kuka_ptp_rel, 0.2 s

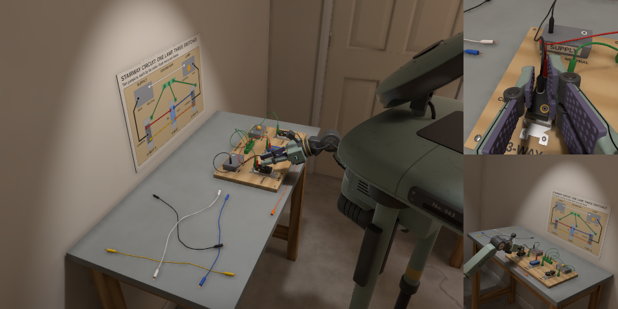R joints 94 53 -71 135 -90 64 -15, 665 -26 78, 64 65 -42, 71 -70 0, 14. Torso joints 618. Base. Camera -180 715 823, 69 -48 -54, -58 -81 -2

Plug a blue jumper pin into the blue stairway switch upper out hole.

PTP_REL {A1 0.33, A2 0.02, A3 0.19, A4 0.09, A5 0.42, A6 0.19, A7 -0.17}
GRIP(22.7)
